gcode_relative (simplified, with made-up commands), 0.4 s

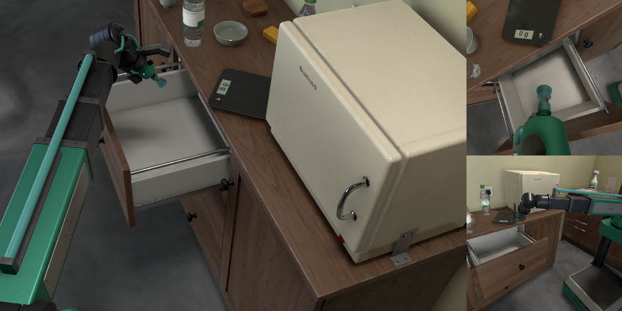R 703 -336 889, 9 -61 -79, -99 5 -16, 40. Camera -373 -189 1794, 65 -21 -73, -24 -97 7

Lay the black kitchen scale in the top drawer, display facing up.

G91 G1 X1.1 Y-93.7 Z-0.5 A14.2 B2.3 C0.3 S40.0
